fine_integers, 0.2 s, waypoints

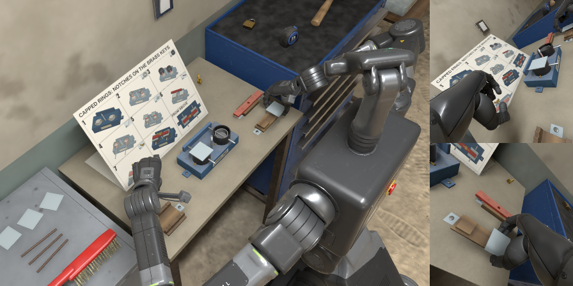R 376 -300 25, 0 0 -100, 100 1 0, 53, tips 15 12 125, 24 80 125, 6 80 125, -10 41 61, -21 40 56. L 449 224 121, 27 -31 -91, -62 67 -41, 9, tips 17 -30 106, 18 -64 108, 6 -44 74, -10 -40 66, -21 -39 59. Base. Camera -118 660 1157, 39 -48 -78, -77 -63 0
37593,-30013,2452,22098,22307,33,5308,1509,1221,12458,2386,8037,12536,634,8020,12549,-969,4078,6121,-2114,4021,5567,44920,22439,12087,-10616,27380,-5892,932,1749,-2980,10643,1791,-6428,10803,601,-4396,7432,-977,-4031,6614,-2122,-3936,5939,0,0,0

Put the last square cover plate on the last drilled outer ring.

37593,-30022,3238,22093,22306,33,3867,1515,1615,12442,2371,7908,12525,630,7749,12514,-979,4050,6113,-2056,4010,5601,44937,22437,12080,-10618,27383,-5896,917,1761,-2984,10642,1806,-6386,10796,599,-4398,7424,-980,-4036,6629,-2122,-3862,6002,2,-6,0
